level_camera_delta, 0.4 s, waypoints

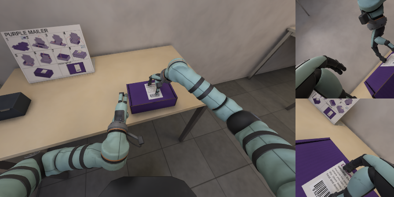R 30 443 423, -16 98 -7, -50 -2 86, 61, tips 13 6 105, 17 80 107, 4 81 103. L -94 394 281, -4 64 77, 4 77 -64, 70, tips 13 2 105, 17 -80 106, 3 -81 105. Base. Head 0 42. Camera 1329, 0 78 62, 100 0 0

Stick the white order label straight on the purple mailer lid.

R519468496502500503509t500492499i500501498m499499503 L500500501500500500499t500500500i500500500m500500500 B500500500 E499500
